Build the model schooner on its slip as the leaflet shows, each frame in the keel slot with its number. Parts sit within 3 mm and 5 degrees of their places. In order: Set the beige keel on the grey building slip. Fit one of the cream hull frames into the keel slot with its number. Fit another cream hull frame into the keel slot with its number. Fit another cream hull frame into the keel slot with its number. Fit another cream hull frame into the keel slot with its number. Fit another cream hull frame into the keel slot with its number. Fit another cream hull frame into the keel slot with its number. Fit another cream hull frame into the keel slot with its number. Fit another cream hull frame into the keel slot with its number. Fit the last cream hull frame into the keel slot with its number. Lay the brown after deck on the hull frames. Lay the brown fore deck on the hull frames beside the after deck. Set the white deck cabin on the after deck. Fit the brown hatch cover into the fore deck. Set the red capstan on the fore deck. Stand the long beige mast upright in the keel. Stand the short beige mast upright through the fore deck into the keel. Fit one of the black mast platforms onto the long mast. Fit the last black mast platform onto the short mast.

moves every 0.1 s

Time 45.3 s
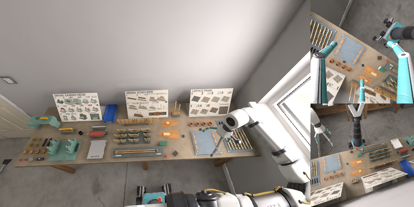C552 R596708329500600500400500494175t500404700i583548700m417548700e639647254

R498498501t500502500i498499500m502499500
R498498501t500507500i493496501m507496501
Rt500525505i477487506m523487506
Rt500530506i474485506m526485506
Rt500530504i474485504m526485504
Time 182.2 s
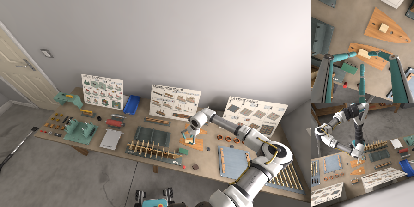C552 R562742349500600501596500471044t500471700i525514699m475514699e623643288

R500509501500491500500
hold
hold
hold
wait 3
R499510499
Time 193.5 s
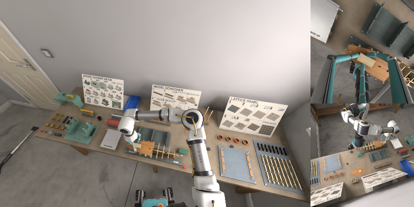C552 R459730333504600500597496478029t500481699i518511699m481512699e542634326

R499498498
R500498498501500501500
R500499498500502502500
R500499498500503502500
R499500498500501501500
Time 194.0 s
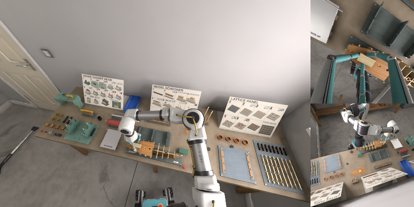C552 R459730332503600501597498476029t500481699i518511699m481512699e543634326

R499499499500498501500
R499499500500496500500
R500499501500495500500
R500501500501498500500
R499502499501501501500
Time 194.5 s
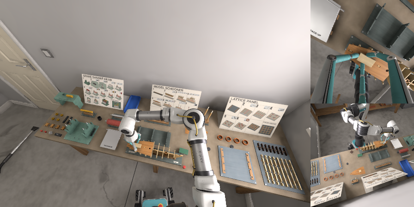C552 R460731333502600501598498480029t500481699i518511699m481512699e544634326

R499502498
R499501498500502500500
hold
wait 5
R499498499t500502500i491498498m508498498
Rt500500501i500500501m500500501
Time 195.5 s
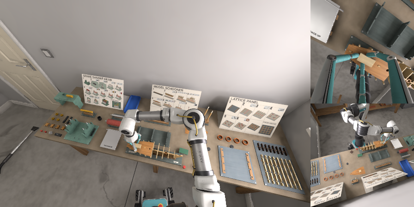C552 R459731333502600501598499478030t500481699i519511699m481512699e544634326

Rt500499500i501500500m499500500
Rt500498499i501501499m499501499
Rt500497499i501501499m499501499
Rt500497500i502502500m498502500
Rt500491500i506504500m494504500
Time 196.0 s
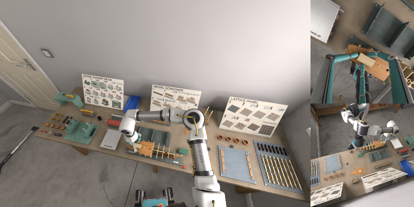C552 R459731333502600501598499478036t500477699i521513699m478514699e544634326

Rt500492500m495502500
Rt500494500i504502500m497501500
Rt500498501
R504488500t500503501i496497501m503498501
R511469503i496498500
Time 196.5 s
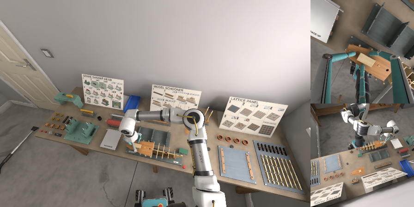C552 R460730333502600501598498478048t500469700i526515700m474516699e544634326

R525463509t500501500i499500500m500499500
R542475515t500506499i494496498m506496498e545487494
R557493520t500502500i500499500m502499500
R564504523t500504499i496497499m505497499
R565508523t500498501i502501501m498501501
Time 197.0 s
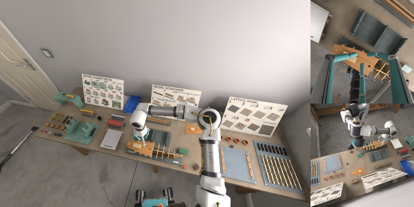C552 R478722339501600501598499478036t500475699i521512699m479512699e562630323

R565509523
R565509523500500500500e556511486
R565509523i501501500e554509483
R565509523
R565509523
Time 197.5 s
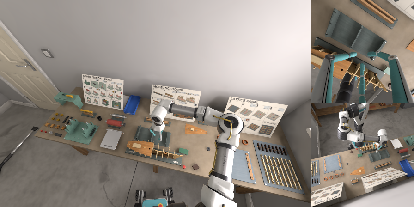C552 R505727350501600501598500478040t500473700i523513699m477513700e585634317

R565509523t500500499
R566508523500499500500
R566508523e539511477
R566509523
R565509523
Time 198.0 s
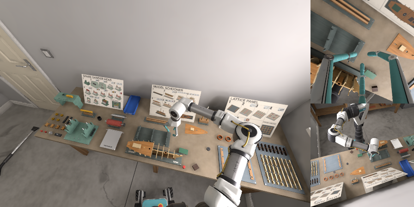C552 R532731360500600501598500479040t500473699i523513699m477513700e603639308

R565509523
R565509523
R566508523
R565508523e518511485
R565509523e514509488
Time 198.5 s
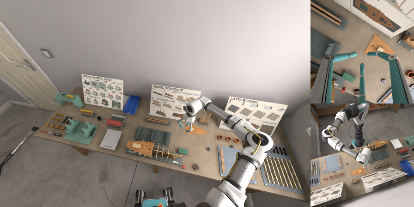C552 R560735370500600501598500479040t500473699i523513699m477513700e613644300

R557516520500500500500
R544527516
R528529510
R514520504
hold
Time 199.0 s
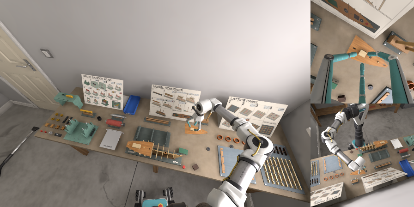C552 R577744377499600500598501479040t500473699i523513699m477513700e615649298

hold
R499499499
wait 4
R498497500
hold
hold
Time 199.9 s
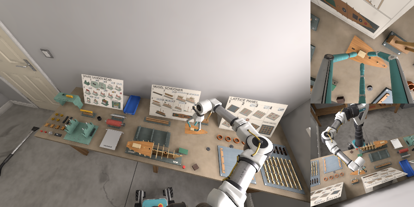C552 R578745377500600501598500479040t500473699i523513699m477513700e615650298

hold
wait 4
R499511498
R500523498
R500529498
R499525499
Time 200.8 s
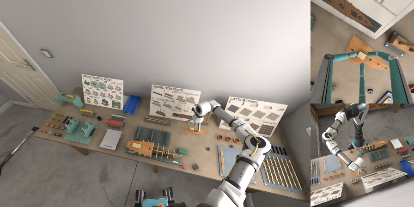C552 R578751377500600500598500479040t500473699i523513699m477513700e615652299

R498515499
hold
hold
hold
Rt500505500i495497500m505497500
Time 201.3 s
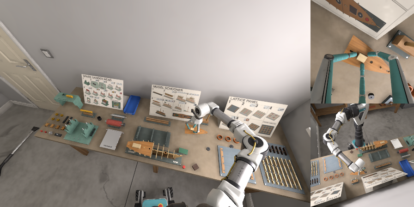C552 R578755377500600500598500479040t500473699i523513699m477513699e614654300

Rt500510500i491495500m509495500
Rt500502500i496498499m505497499
Rt500505498i492495497m508495497
R500500499t500509496i487492495m513493495
Ri488493496
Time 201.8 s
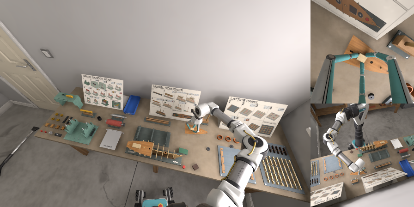C552 R578755377500600501598500479026t500480698i517509698m482509698e614654300

Rt500508498m512494497
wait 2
R499486499i488495497
R498473498
R489457492
R478452483e504478493
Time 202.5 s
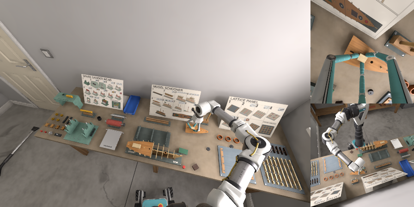C552 R577748377500600501598500479025t500481698i517509699m483509699e615651298

R464457473500500499500
R453468465
R447477459
R444481458499500499500
R444482457
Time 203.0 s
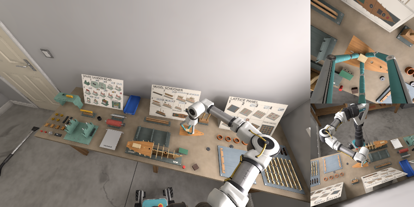C552 R559735363501600501598499479025t500481698i517509699m483509699e616643297

R443482457i487495496m513496496e489487508
R443482457e486485510
R444481457
R444482457499500499500
R444482457
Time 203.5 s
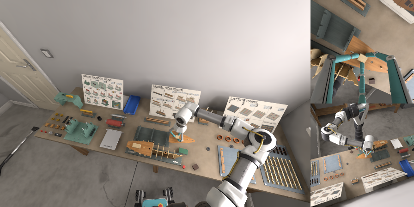C552 R536728346502600501598498479025t500482698i517509699m483510699e609637302

R443483457
R444482457e469482518
R444483457t500505499i486496496
R447488459499500499500
R458504467
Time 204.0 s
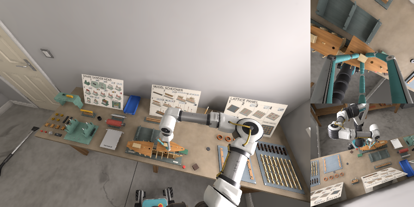C552 R513721328503600500598497479025t500482698i517509699m483510699e595629311

R471518479
R485520488
hold
hold
hold
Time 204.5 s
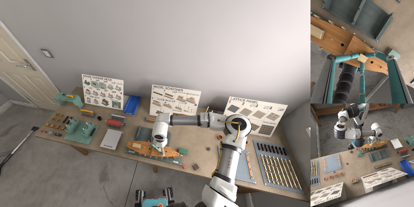C552 R506727323504600500598496479025t500482698i517509699m483510699e588631315

hold
hold
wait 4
Rt500504499i486496495m514496496
hold
R499500499
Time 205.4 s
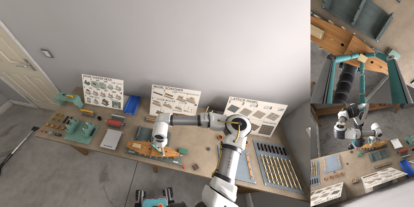C552 R506727323504600499598496479025t500481698i517509699m483510699e588631315

hold
hold
Ri485496495
hold
hold
R498499499500500499500
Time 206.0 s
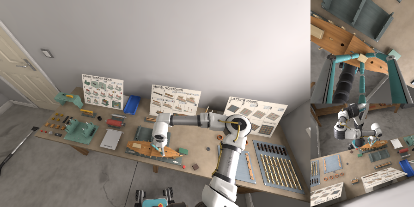C552 R506727323504600499598496479025t500482698i517510699m483510699e588631315

R497501499500501498500
R497504500m515496495
R498507499
R499508499
R499507499t500503499
